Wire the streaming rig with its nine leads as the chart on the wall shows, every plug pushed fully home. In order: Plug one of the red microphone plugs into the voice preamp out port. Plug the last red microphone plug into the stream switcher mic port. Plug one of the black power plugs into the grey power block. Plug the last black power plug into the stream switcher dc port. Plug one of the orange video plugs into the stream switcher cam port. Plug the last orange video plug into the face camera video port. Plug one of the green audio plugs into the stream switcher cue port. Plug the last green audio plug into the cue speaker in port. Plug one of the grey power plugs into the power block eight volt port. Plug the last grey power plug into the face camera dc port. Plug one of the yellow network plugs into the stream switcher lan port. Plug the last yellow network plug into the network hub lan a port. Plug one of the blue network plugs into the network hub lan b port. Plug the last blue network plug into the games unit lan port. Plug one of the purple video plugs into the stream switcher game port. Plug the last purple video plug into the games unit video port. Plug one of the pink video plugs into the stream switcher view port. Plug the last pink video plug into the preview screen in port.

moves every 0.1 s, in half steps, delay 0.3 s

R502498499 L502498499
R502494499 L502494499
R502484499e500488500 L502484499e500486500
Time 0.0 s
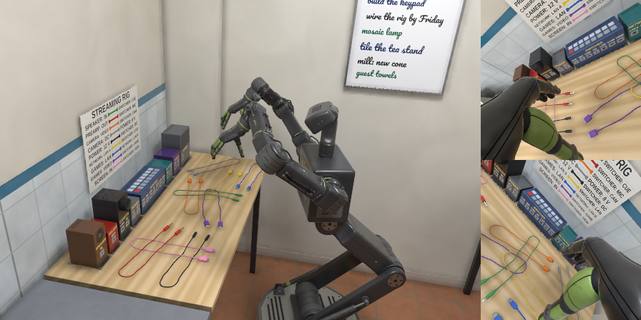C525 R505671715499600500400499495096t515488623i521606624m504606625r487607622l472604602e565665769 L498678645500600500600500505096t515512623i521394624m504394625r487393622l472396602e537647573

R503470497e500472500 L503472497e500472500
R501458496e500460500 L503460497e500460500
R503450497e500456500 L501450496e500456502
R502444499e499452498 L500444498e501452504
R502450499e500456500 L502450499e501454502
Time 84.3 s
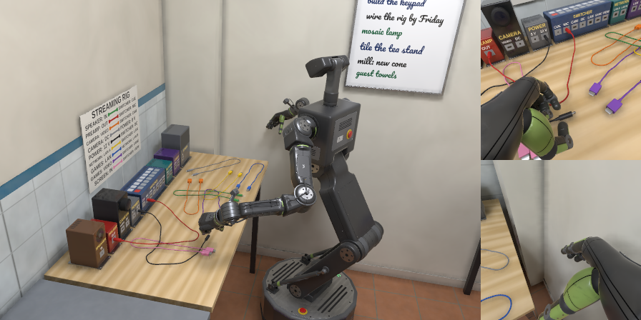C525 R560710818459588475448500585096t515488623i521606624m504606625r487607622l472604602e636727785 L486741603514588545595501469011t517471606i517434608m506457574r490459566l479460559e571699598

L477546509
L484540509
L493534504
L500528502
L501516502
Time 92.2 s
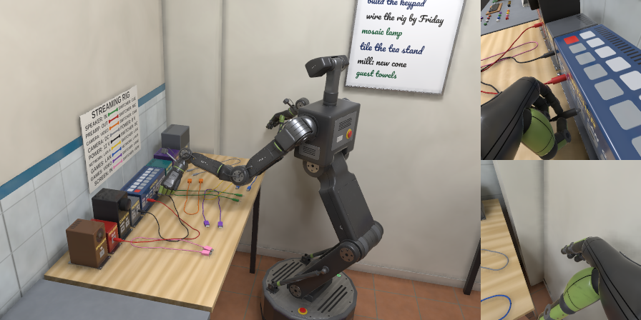C525 R560711818459588475448500585096t515488623i521606624m504606625r487607622l472604602e636727785 L419748680458590508520500598000t518465606i519444608m507455563r490457556l478458551e514713669

L498496501
hold
L498496501500498500500
L493494503500496500500
L489494504500496500500
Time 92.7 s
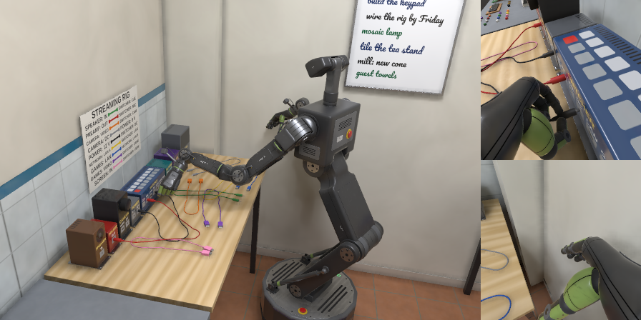C525 R560711818459588475448500585096t515488623i521606624m504606625r487607622l472604602e636727785 L419748680458590508520500598000t518465606i519444608m507455563r490457556l478458551e514712669

L487494503500494500500
L485494505500494500500
L483494504500494502500
L481494504501494502500
L485496503t505484491
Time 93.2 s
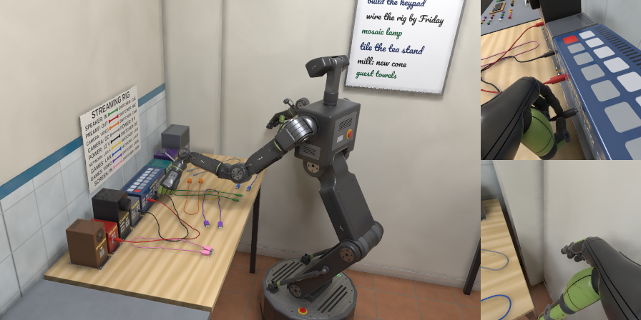C525 R561711818459588475448500585096t515488623i521606624m504606625r487607622l472604602e636727785 L418748681458591506516500599000t517464605i519444608m507455563r490457556l478458551e512711671

L489496502501500502500t504484491
L489496502500502508500
L492498500503504515500
L494498499504504517500
L496498499502504517500e514516476
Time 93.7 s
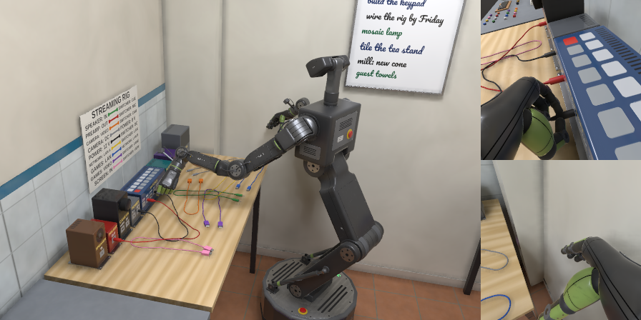C525 R561710818459588475448500585096t515488623i521606624m504606625r487607622l472604602e636727785 L417748681457590505512500599000t516464605i519444607m507455563r490457556l478458551e511708674

L496496499502502511500
hold
L496496501
hold
Li504517490
